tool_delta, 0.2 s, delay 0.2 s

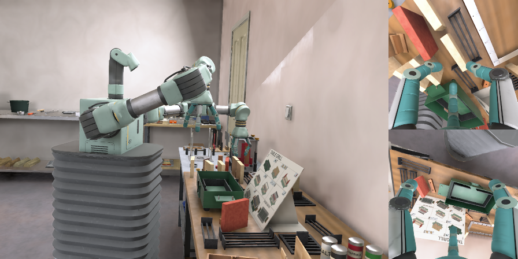R 33 156 1370, 0 100 0, 16 0 99, 142, tips 0 -82 147, 71 41 147, -71 41 147. L 263 349 1845, -1 100 0, 100 1 3, 52, tips 0 37 147, 29 -17 147, -28 -16 147. Base. Camera 517, 1 12 99, 100 -4 0

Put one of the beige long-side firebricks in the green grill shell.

R500500500500500500500 L512510506499501494495t500495500i500501500m500501500
